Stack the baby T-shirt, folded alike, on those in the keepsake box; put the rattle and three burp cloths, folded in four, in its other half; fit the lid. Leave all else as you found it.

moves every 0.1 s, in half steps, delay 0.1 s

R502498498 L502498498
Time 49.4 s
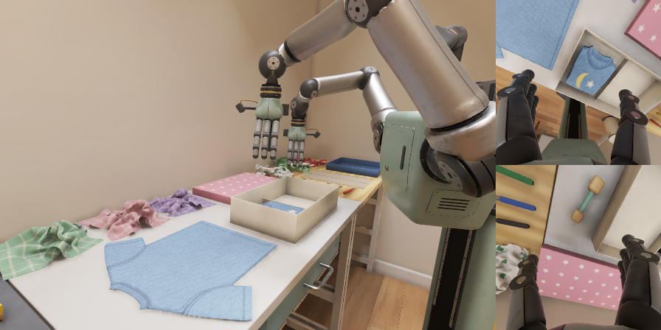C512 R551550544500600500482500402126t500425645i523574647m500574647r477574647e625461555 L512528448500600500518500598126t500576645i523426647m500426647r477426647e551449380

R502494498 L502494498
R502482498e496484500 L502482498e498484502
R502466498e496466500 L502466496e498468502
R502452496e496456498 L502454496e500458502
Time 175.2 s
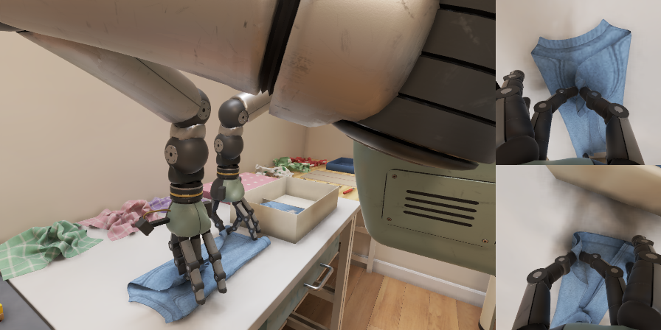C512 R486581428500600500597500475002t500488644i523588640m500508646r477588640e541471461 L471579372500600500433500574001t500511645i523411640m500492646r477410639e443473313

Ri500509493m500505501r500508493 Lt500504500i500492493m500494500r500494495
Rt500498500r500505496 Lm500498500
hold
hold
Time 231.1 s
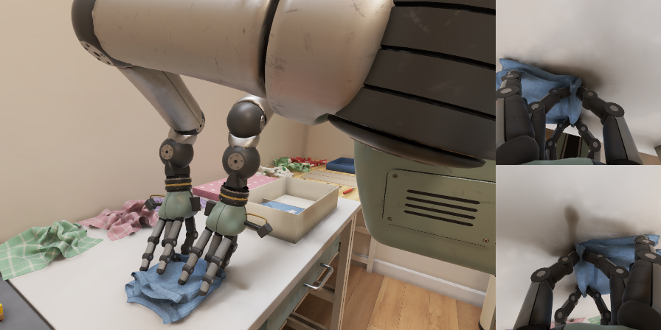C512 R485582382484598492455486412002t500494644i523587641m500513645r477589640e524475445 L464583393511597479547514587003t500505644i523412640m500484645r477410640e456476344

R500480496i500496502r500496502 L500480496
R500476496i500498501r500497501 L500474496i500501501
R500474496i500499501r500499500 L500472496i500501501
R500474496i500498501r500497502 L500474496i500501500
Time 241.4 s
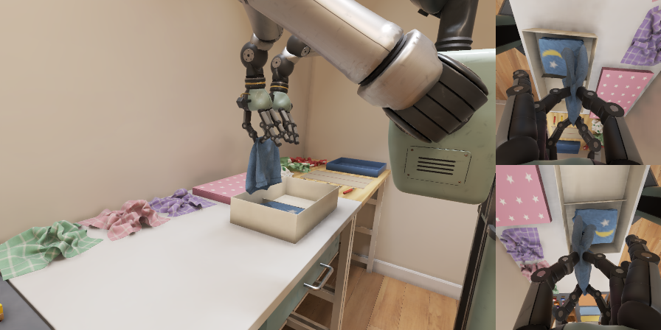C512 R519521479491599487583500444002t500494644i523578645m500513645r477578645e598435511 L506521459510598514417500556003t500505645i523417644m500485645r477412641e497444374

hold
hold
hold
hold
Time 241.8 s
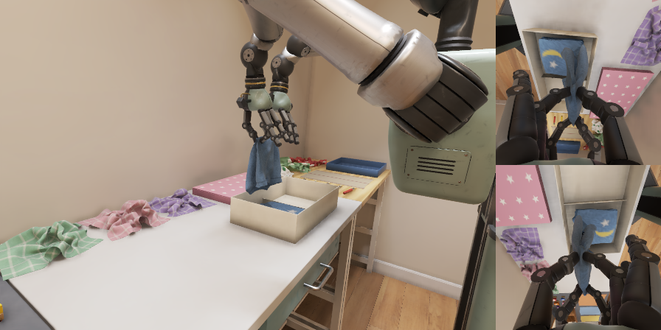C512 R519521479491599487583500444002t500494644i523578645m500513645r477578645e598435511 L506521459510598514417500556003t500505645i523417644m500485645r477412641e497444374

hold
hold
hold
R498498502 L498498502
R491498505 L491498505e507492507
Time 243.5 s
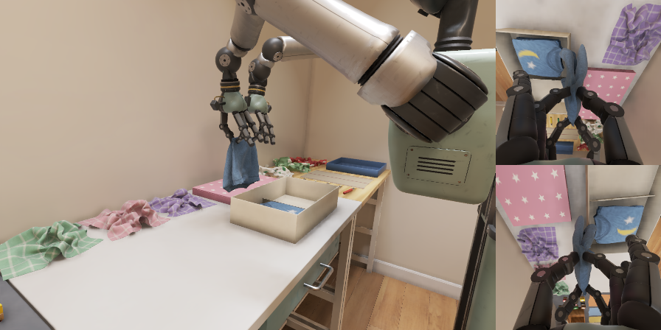C512 R500524490491599487582500443002t500494644i523578645m500513645r477578645e585439504 L486524471510599514418500557003t500505645i523417644m500485645r477412641e501444386

R474522518500502500500 L472522519
R479524514 L479524514
R487528509 L489528509502502500500
R498530502500502502500 L498530502
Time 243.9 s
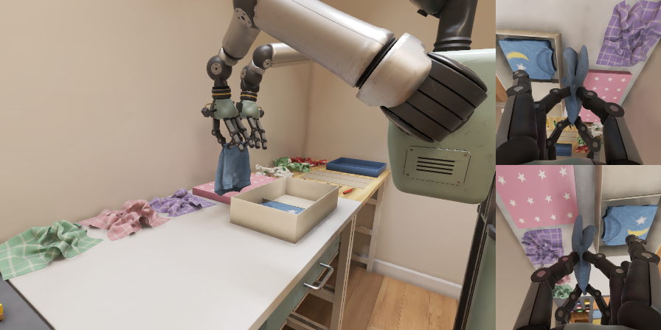C512 R494529494491599487581500441002t500494644i523578645m500513645r477578645e578444502 L480530475510599514419500558003t500505645i523417644m500485645r477412641e501448393

R509534495 L507534495
R515536489 L513534491500502502500
R519530488502502500500 L517530490
R523522486 L521522486
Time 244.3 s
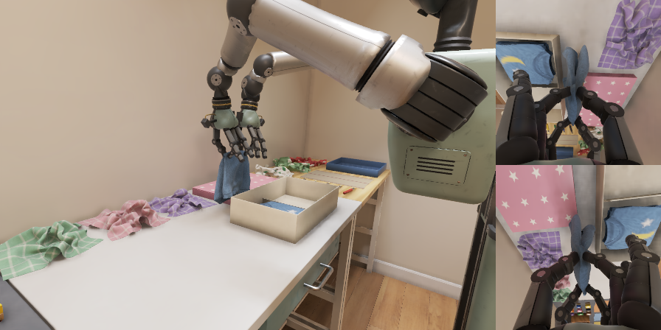C512 R495537493491599488580500440002t500494644i523578645m500513645r477578645e578447506 L481538474510599514420500560003t500505645i523417644m500485645r477412641e499452392

R528512481e511500511 L526514480
R532508477e515496511 L532508477
R537508475498500500500e517498516 L537506475
R539508476 L537506475
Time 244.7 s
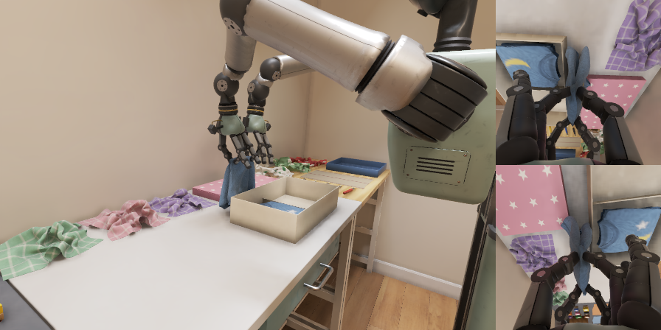C512 R501540489490599488580500440002t500494644i523578645m500513645r477578645e581447509 L487541470510598514420499560003t500505645i523417644m500485645r477412641e496453387

R536510477 L535510475
R532512479 L532514477
R532514479 L530516479
R532516479 L530516479
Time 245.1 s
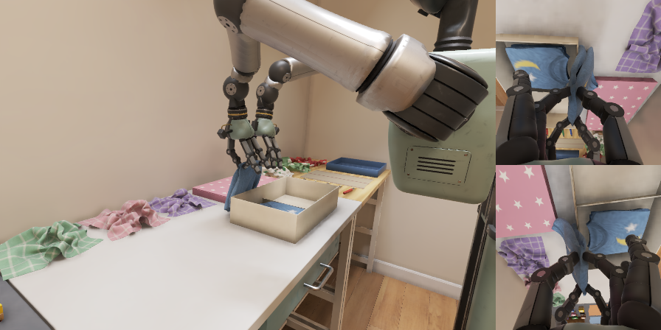C512 R509543484491599488580500440002t500494644i523578645m500513645r477578645e585447512 L494544465510598514420499560003t500505645i523417644m500485645r477412641e493454382

R532516479 L532516479
R532516479 L532516479
R530518479 L530518479
R530518481 L528518481
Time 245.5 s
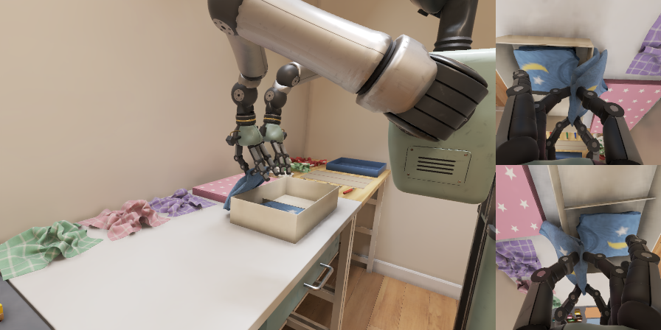C512 R515547480491599488580500440002t500494644i523578645m500513645r477578645e588448515 L501548461510598514420499560003t500505645i523417644m500485645r477412641e491455378

R530518481 L528518481
R530520481 L528520479
R528520481 L528522481
R528520481e500506502 L528522481
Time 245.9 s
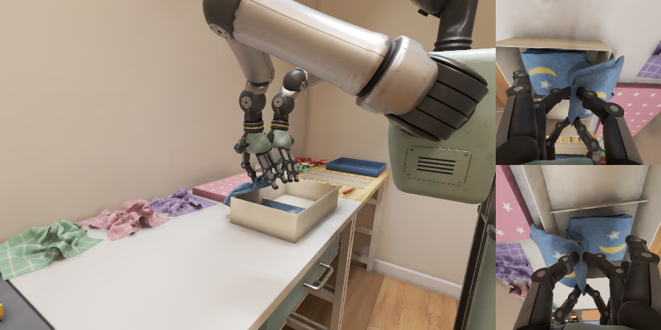C512 R521552476491599488580500440002t500494644i523578645m500513645r477578645e589450518 L507552457510598514420499560003t500505645i523417644m500485645r477412641e490458376

R530522481e500506502 L528520481
R530522479 L528520479
R528520481 L528520479
R528520481 L530522481498502500500
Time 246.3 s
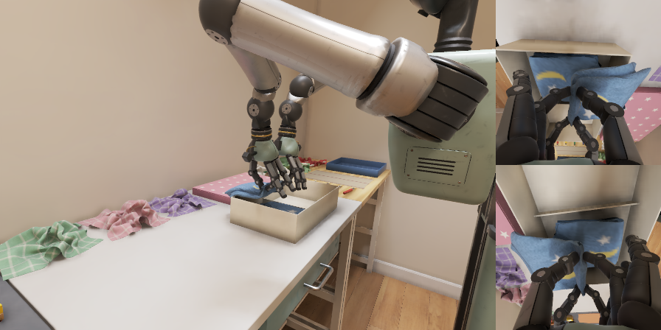C512 R527557471491599488580500440002t500494644i523578645m500513645r477578645e590452519 L513557452510598515420499560003t500505645i523417644m500485646r477412641e489460374

R530520481 L530520481
R530518481 L528518481500500500500
R528516483 L526516482e496506498
R524512484 L522514484e498502500
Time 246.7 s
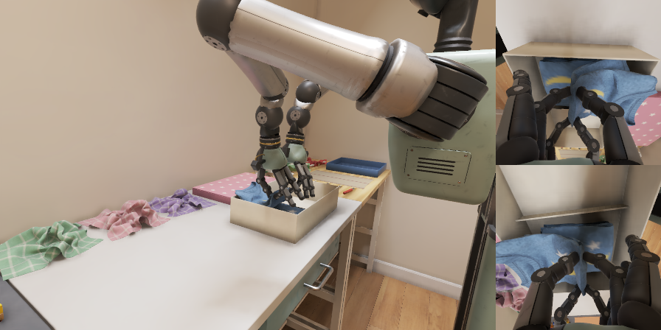C512 R533561467491599488580500440002t500494644i523578645m500513645r477578645e589454520 L519562448510598514420500560003t500505645i523417644m500485645r477412641e487463374

R517510488 L517510488
R511506493 L513506493
R509502495 L506502497
hold
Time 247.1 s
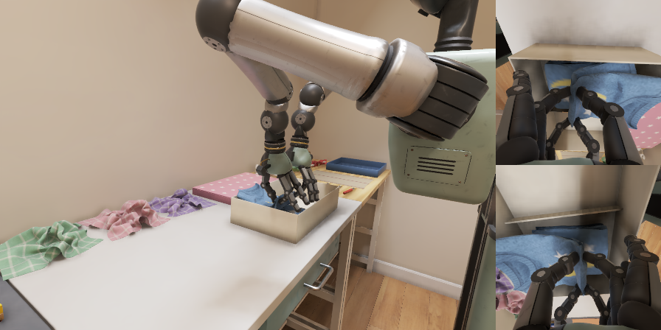C512 R536563465491599488580500440002t500494644i523576646m500513645r477578645e589455520 L522564446511598514420500560003t500505645i523417644m500485645r477412641e487463374

hold
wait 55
R502496500 L502494498
R502492500498500498500 L502490498498500498500
R502486498496500496500 L502486498496500496500
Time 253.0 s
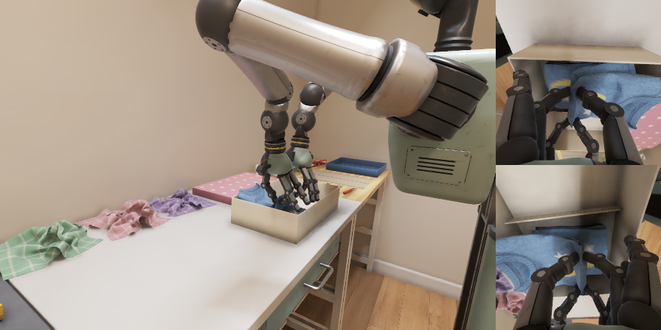C512 R536563465491599488580500440002t500494644i523576646m500513645r477578645e589455520 L522564446511598514420500560003t500505645i523417644m500485645r477412641e487463374

R500484498495500493500 L500484498497500494500
R502486496495500493500 L502486496495500493500
R505492494497498494500 L505492494495500493500
R511496493496498496500 L511496489496500496500
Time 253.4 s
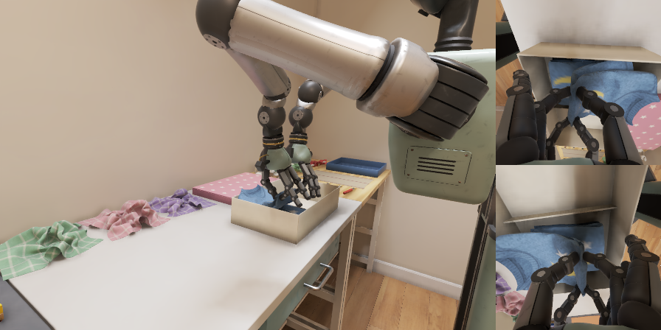C512 R537560465495599484580494440002t500494644i523577646m500513645r477578645e590454521 L522561446515598511420505560003t500505645i523417644m500485646r477412641e488462373

R517498488496500496500 L516500483496500496500
R522500482496500496500 L522500482496500496500
R522502482498498496500e496498498 L524502482
R522504484498498498500e498498498 L520504484498498498500
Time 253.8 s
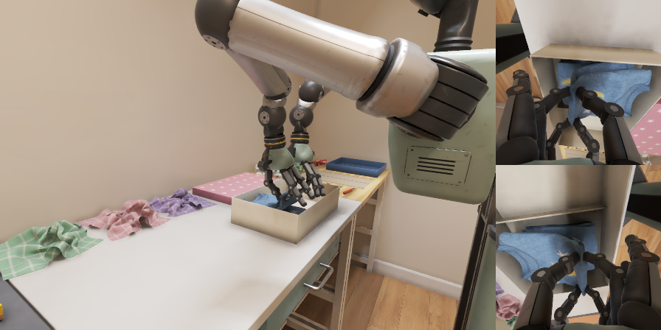C512 R540560462499598481580490441002t500494644i523577646m500513645r477578645e590455521 L525561443519598508421510560003t500505644i523417644m500484646r477412641e487463372

R515506487498498498500 L515506485
R511510491 L513510489498500498500
R509514493 L509512493
R509512495 L506512497
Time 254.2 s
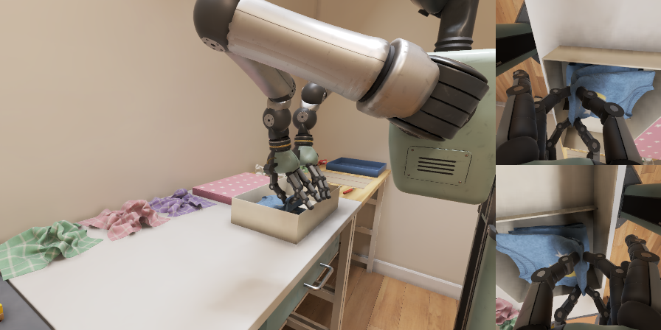C512 R543562459501598480580488442002t500494644i523577646m500513645r477578645e589455521 L529562440520598507421512560003t500505644i523417644m500484646r477412641e487464372

R506508497 L504508496500498500500
L504504496
R502500498
hold
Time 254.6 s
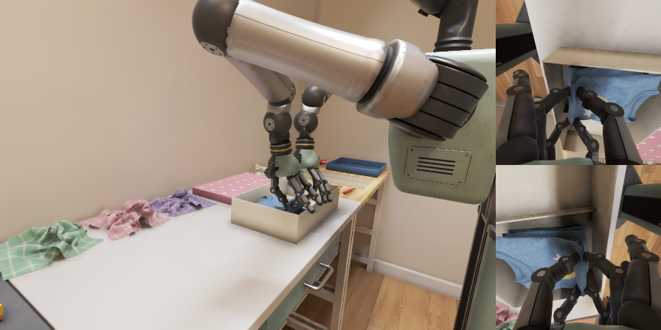C512 R544564459501598480580488442002t500494644i523577646m500513645r477578645e588456521 L530564439520598507420512559003t500505644i523417644m500484646r477412641e486465372

hold
R502502500500498500500 L500500500
R502504498 L502504498
R502508498 L502508498
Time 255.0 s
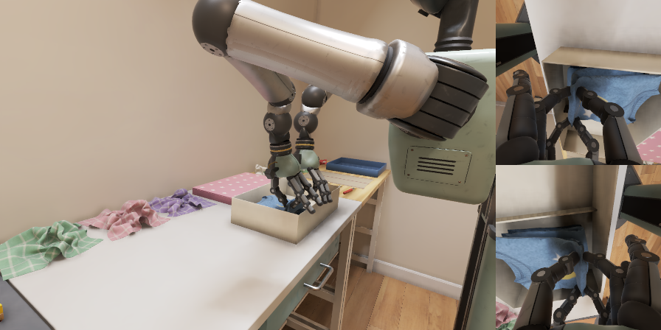C512 R544565459501598480581488443002t500494644i523577646m500513645r477578645e588457521 L530565440520598507420512559003t500505644i523417644m500484646r477412641e486466372

R502510498 L502510498
R502512498500498500500 L502512498
R502510498 L502512498
R502508498 L502508498
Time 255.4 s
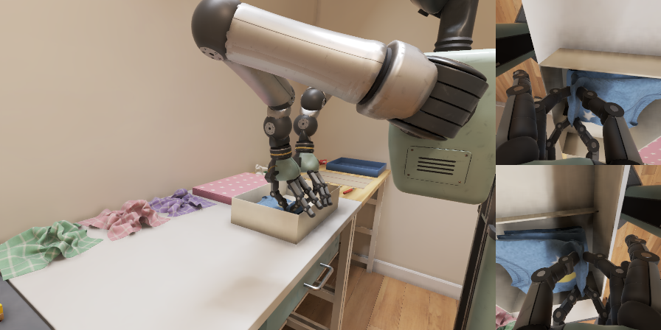C512 R544567459501598480581488443002t500494644i523577646m500513645r477578645e587458521 L530568439520598507420512559003t500505644i523417644m500484646r477412641e486467373

R500506498 L502506498
L502502498502498502500
hold
L502498498500500500500
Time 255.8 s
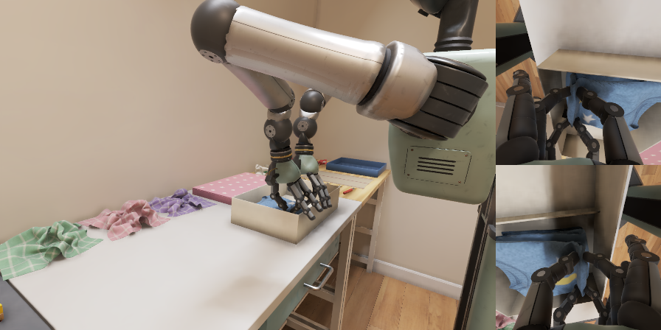C512 R544568458501598480581488443002t500494644i523577646m500513645r477578645e586459521 L530569439519598508420511558003t500505644i523417644m500484646r477412641e485468373

hold
hold
Rt500516491i500501499m500475488 Lt500483491i500495497m500526488
Rt500508495i500509495m500483493r500508496 Lt500492495i500489493m500518493r500496497
Rt500495499i500516491m500496499r500517491 Lt500506499i500484488m500506499r500492494
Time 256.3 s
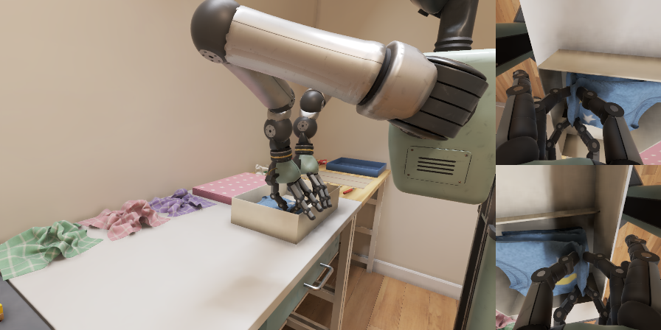C512 R544568458501598480581488443002t500494644i523578645m500513645r477578645e586459521 L530569439520598507420512559003t500505644i523417644m500484646r477412641e485468373

Rt500488501i500518489m500503501r500518489 Lt500513501i500488491m500500501r500486489
Rt500488501i500515489r500514490 Lt500513500m500498501r500486489
Rt500490501i500511491m500505502r500506495 Lt500511500i500495496
Rt500496500m500502501 Lt500505500r500496496
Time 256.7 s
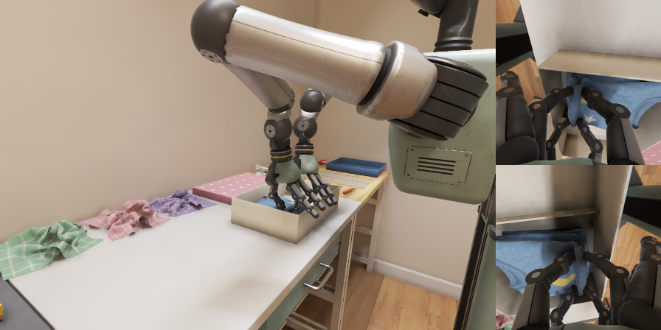C512 R544568458501598480581488443012t500485645i523596635m500515646r477595636e586459521 L530569439520598507420512559012t500514645i523406636m500485646r477403634e485468373

Rt500499500 Lt500501500r500498498
Rt500501500r500504497 L500498500i500496497
Li500496497
R500498500500500502500r500504496 Li500496497
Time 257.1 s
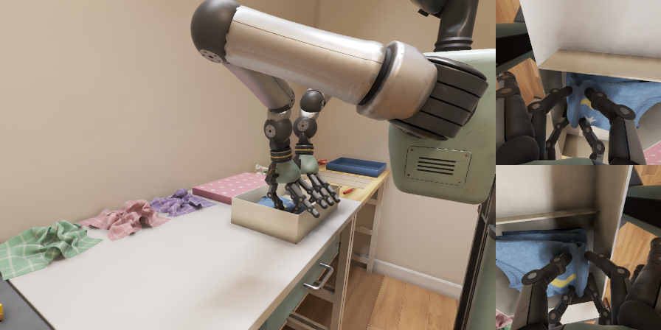C512 R544568458501598480581488443018t500481645i523602629m500517647r477598633e586459521 L530569439520598507420512559018t500519645i523403634m500483647r477398630e485468373

Rr500503497 L500500500i500496496
L500500502
R500498500 Li500497497
L500498500
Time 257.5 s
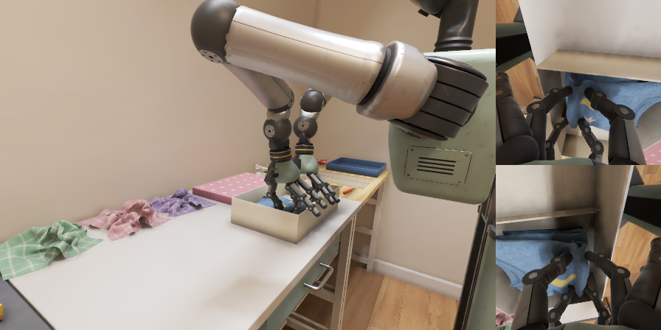C512 R543568459500598480581488443017t500482645i523602629m500517647r477602630e586459521 L529569439520598507420512559018t500518645i523399631m500483647r477398629e485468373

R500500502 L500498500
hold
hold
hold
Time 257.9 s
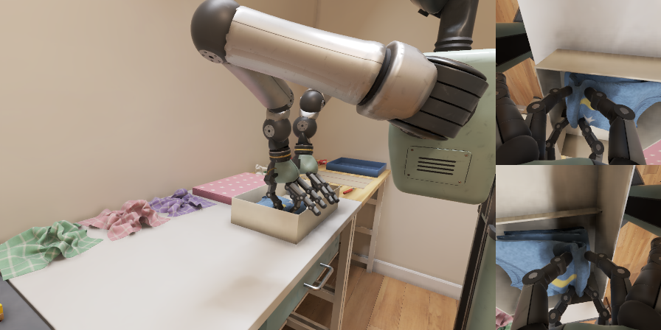C512 R543568459500598480581488443017t500482645i523602629m500517647r477602629e586459521 L529569440520598507420512559018t500518645i523398629m500483647r477398629e485468373

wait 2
R500488498 L500490500
R502478500 L500480498e506484499
R504468500 L500468496
R504460502 L501460494
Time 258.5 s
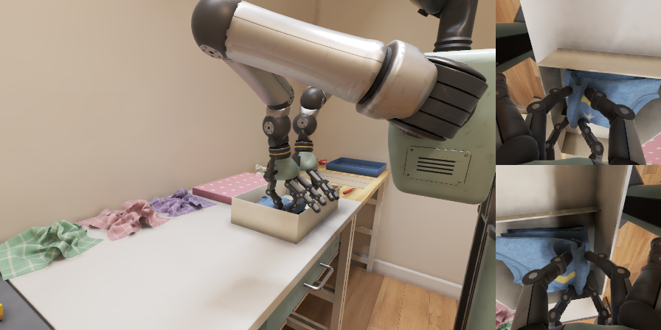C512 R543565459500598480582488443017t500482645i523602629m500517647r477602629e587458521 L529566439520598507420512559018t500518645i523398629m500483647r477398629e486466373

R505454507504500500500 L497454492500500504500
R507452513508498503500e521460490 L493450489499498508500
R510450521510498503500 L489450485499498508500
R513452529512498501500 L486452481499498508500
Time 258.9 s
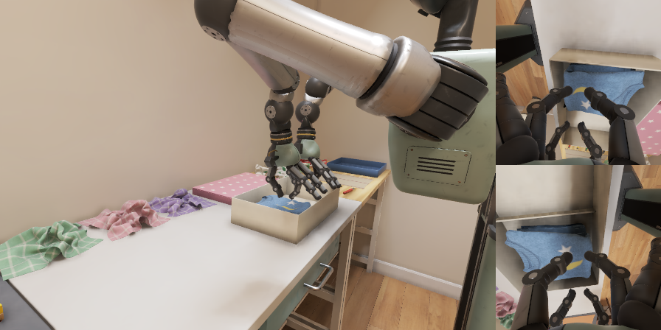C512 R544555462499599484582492444017t500482645i523602629m500517647r477602629e592451520 L527556438516598507419509558018t500518645i523398629m500483647r477398629e488460369

R516456538512498501500 L482454478499498510500
R518460544510500503500 L478458476499498510500
R520466546508500503500 L478464476499498508500
R518472544508498501500 L480472478497498508500
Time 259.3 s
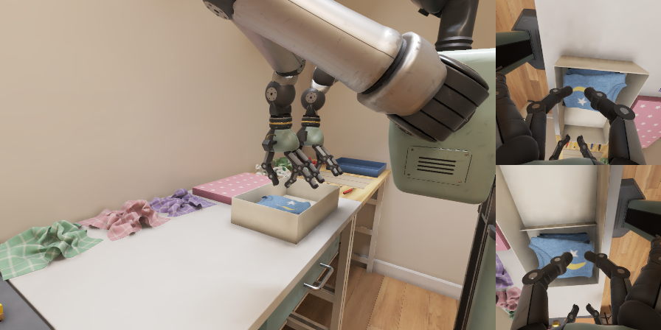C512 R547546470497600491583497444017t500482645i523602629m500517647r477602629e601444521 L523546433509599507418503557018t500518645i523398629m500483647r477398629e490454362

R515480536 L484480482e510482483
R510490523504500500500 L489488487500500504500
R507494511 L495494491
R504498500502500500500
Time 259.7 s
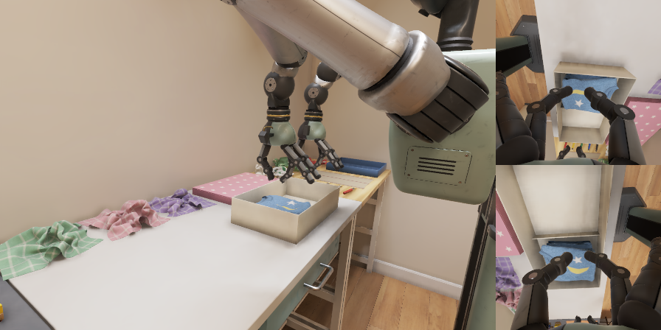C512 R550542478497600495583500444017t500482645i523602629m500517647r477602629e608442522 L519543430506600507417501556018t500518645i523398629m500483647r477398629e492450357

hold
hold
hold
Rt500492503i500496503m500508502r500497503 L502498500
Rt500476506i500487510m500526505r500488510
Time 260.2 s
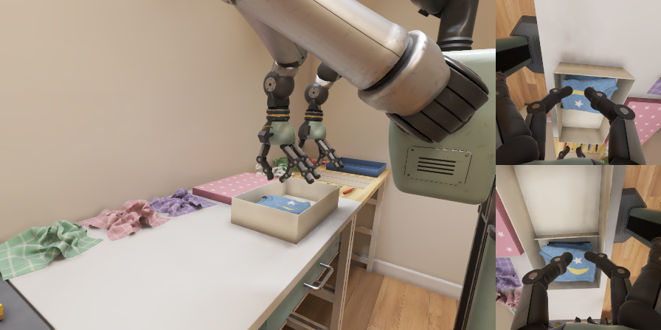C512 R550542478497600496583500444018t500482645i523602629m500517647r477602629e609442522 L519543429505600507417501556018t500518645i523398629m500483647r477398629e492450357

Rt500454503i500478515m500539503r500478515
Rt500454499i500477514m500545498r500480513
Rt500463494i500483509m500534495r500486507
Rt500478494r500490504
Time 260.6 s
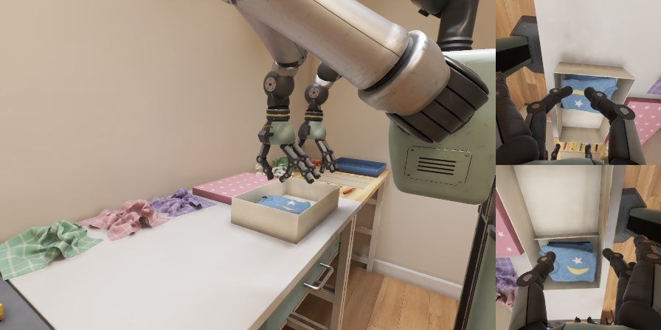C512 R550542478497600496583500444092t500445651i523583643m500555651r477584643e608442522 L519543430505600507417501556018t500518645i523398629m500483647r477398629e492450357

hold
hold
R505498511t500498499
R510498523500502500500e518500506
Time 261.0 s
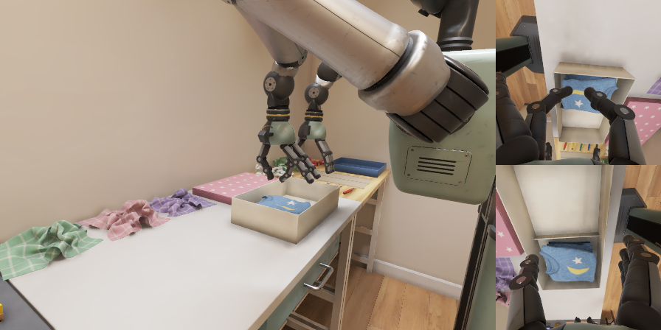C512 R550542478497600496583500444126t500425645i523575647m500573647r477575647e608442522 L519543430505600507417501556018t500518645i523398629m500483647r477398629e492450357

R514498540502506498500
R519500552502506498500
R524500565502506498500
R527502573502508498500
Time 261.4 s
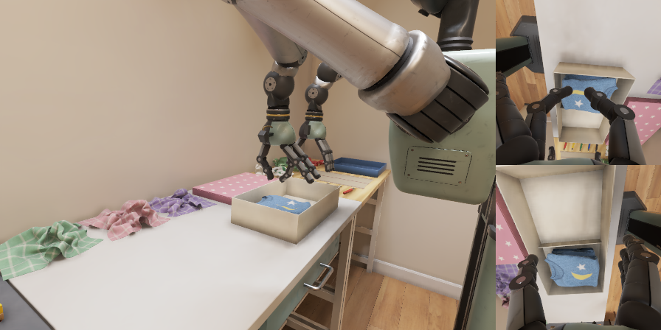C512 R553543486498600496581500442126t500425645i523574647m500574647r477574647e614443525 L519543429505600507417501556018t500518645i523398629m500483647r477398629e492450357

R527502575504508498500e544512518
R525504573504508498500e541510514
R525504571504510498500e537514514
R526506569504510498500e533518513
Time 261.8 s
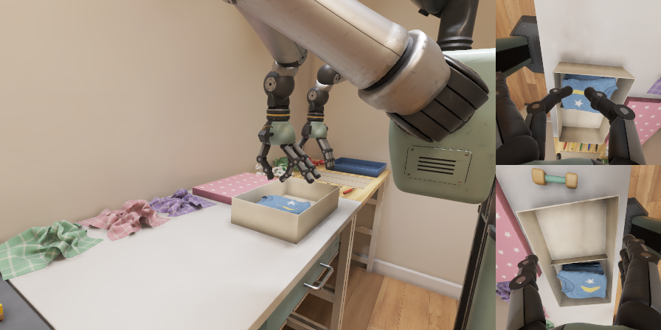C512 R559544503499600498578500437126t500425645i523574647m500574647r477574647e625446529 L519543430505600507417501556018t500518645i523398629m500483647r477398629e492450357

R524510569502508498500e531518513
R524516567502508498500
R524526565502508500500
R522534562502508500500
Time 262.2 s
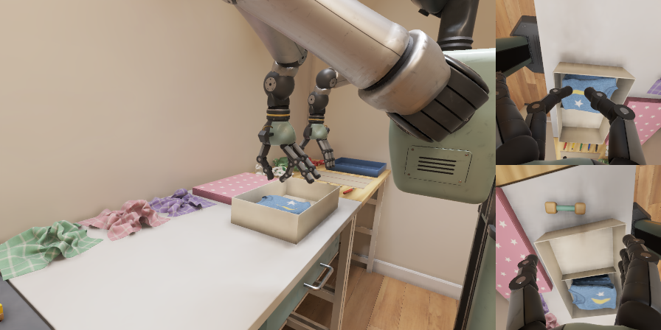C512 R564546518500600499573500432126t500425645i523574647m500574647r477574647e633451532 L519543430505600507417501556018t500518645i523398629m500483647r477398629e492450357

R519536554502508500500e514540517
R514536544500506500500e510542517
R511528531500504500500
R508518521
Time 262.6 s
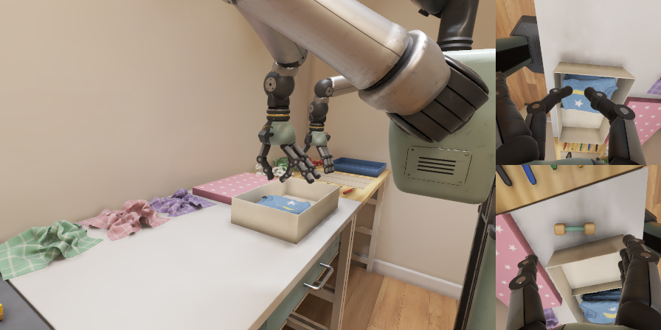C512 R568555531500600499569499428126t500425645i523574647m500574647r477574647e638459536 L519543430505600507417501556018t500518645i523398629m500483647r477398629e492450357

R505506509502502500500
hold
hold
hold
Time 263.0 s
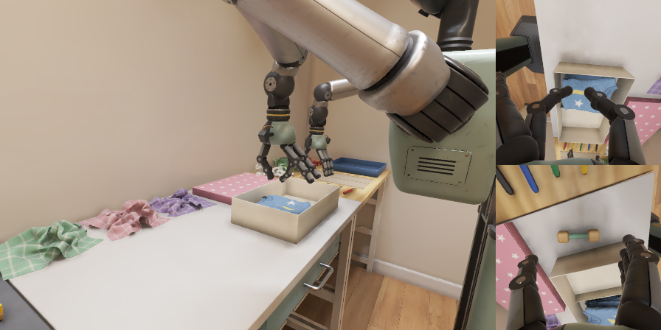C512 R570557534500600500568500427126t500425645i523574647m500574647r477574647e639461537 L519543430505600507417501556018t500518645i523398629m500483647r477398629e492450357

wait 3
R500498496
hold
hold
R500498498
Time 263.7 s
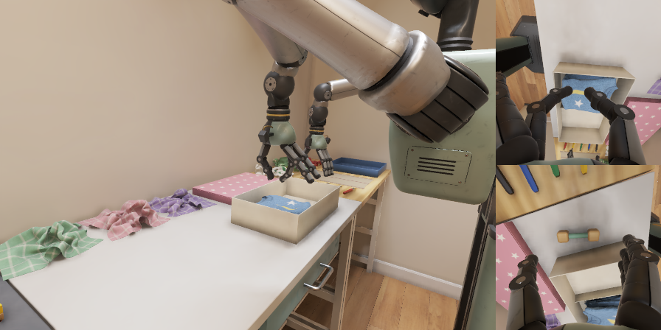C512 R569557534500600500568500427126t500425645i523574647m500574647r477574647e639461537 L519543430505600507417501556018t500518645i523398629m500483647r477398629e492450357

hold
R500500498t500503500i500496500m500497500r500496500
R500504498498500502500t500502501i500498500m500499500r500499500
R500512498t500508503i500496501m500496501r500496501
R500520498496500504500t500502500i500499500m500499500r500498500
R498526500495498506500t500502500r500499500e505532511
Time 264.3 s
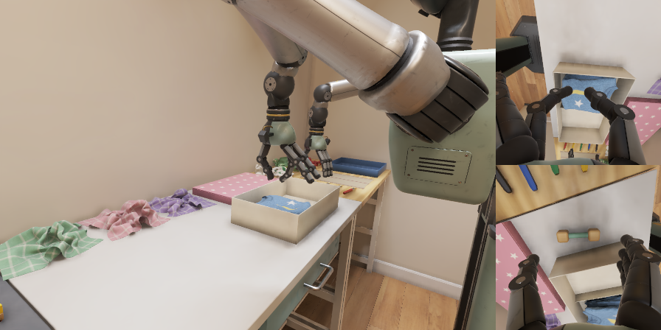C512 R569559534500600499568499427126t500427646i523571647m500572647r477572647e639462537 L519543430505600507417501556018t500518645i523398629m500483647r477398629e492450357

R498532500493498505500t500508502i500495501m500496501r500496501e507542513
R500534500493500505500t500499498i500499499m500499499r500499499e507542511
R500534500493500505500t500503500i500498500m500499500r500498500e507536509
R500534498494498503500t500510502i500495501m500495501r500495501e503532508
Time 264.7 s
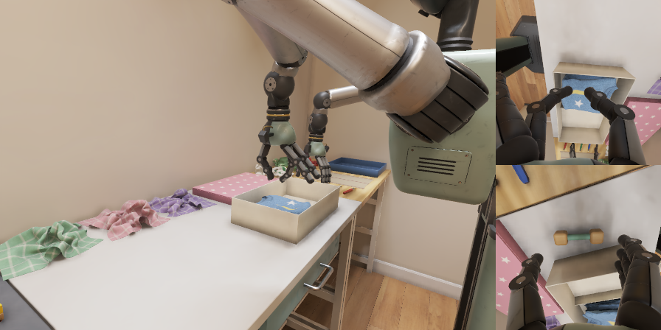C512 R569566535496600494569499427117t500433647i523567647m500568648r477568648e641470540 L519543430505600507417501556018t500518645i523398629m500483647r477398629e492450357

R500536496t500497499i500501500m500501500r500501500e499532508
R498536496500500502500m500501499r500502499e493526505
R500534498e492518503
R500530498i500502499e490514503
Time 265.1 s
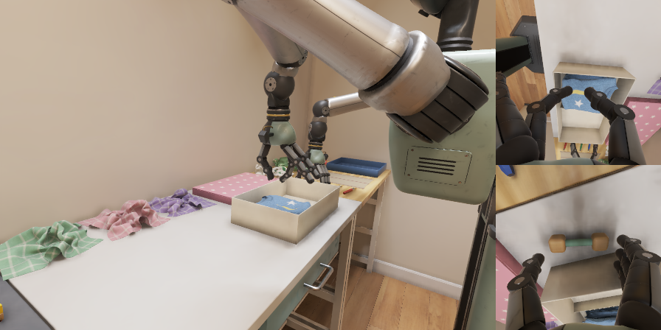C512 R569574534494599491569498428117t500433646i523567647m500568647r477567647e642477541 L519543430505600507417501556018t500518645i523398629m500483647r477398629e492450357

R500528498e492516503
R500522498m500501500e494520503
R500514498e500520504
R500508496
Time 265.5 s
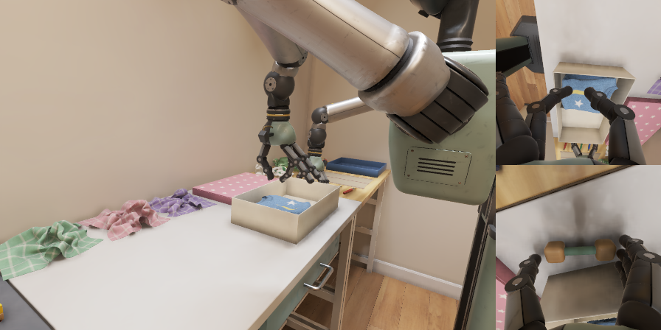C512 R569581535494599491569498428121t500430645i523569647m500569647r477569647e641481542 L519543430505600507417501556018t500518645i523398629m500483647r477398629e492450357

hold
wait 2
Rt500503500i500496500m500497500r500496500
Rt500505500i500495500m500495500r500495500
R502498498i500495500r500495500
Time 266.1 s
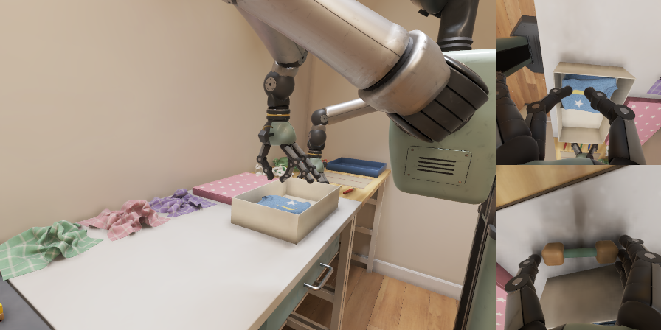C512 R569582534494599492569498428121t500430645i523568647m500569647r477568647e641482542 L519543430505600507417501556018t500518645i523398629m500483647r477398629e492450357

Rt500503500i500495500m500496500r500495500
Rt500502500i500495500m500496500r500495500
Rt500502500i500495500m500496500r500495500
Rt500503500i500495500m500496500r500495500
